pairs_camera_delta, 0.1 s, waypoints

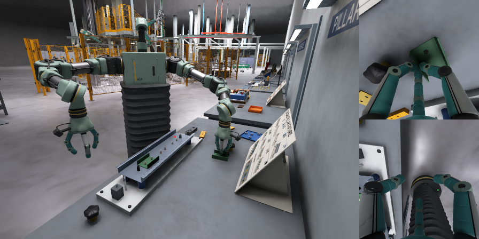R -387 127 713, 0 94 33, -62 -26 74, 69, tips 0 -42 147, 37 21 147, -37 21 146. L 229 174 941, -1 94 33, -39 30 -87, 0, tips 0 8 146, 6 -5 144, -5 -4 145. Base. Camera 492, 1 -94 -33

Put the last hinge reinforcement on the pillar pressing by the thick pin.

R: position x=-1 y=+0 z=+0 grip=-1 thumb thumb_x=+0 thumb_y=+0 thumb_z=+0 index index_x=+0 index_y=+0 index_z=+0 middle middle_x=+0 middle_y=+0 middle_z=+0 | L: position x=-8 y=-70 z=-23 rotation rx=-0.1 ry=+0.9 rz=+0.0 grip=+24 thumb thumb_x=+0 thumb_y=-23 thumb_z=-15 index index_x=-24 index_y=+15 index_z=-21 middle middle_x=+26 middle_y=+17 middle_z=-24 | base forward=+0 left=+0 turn_left=+0.0
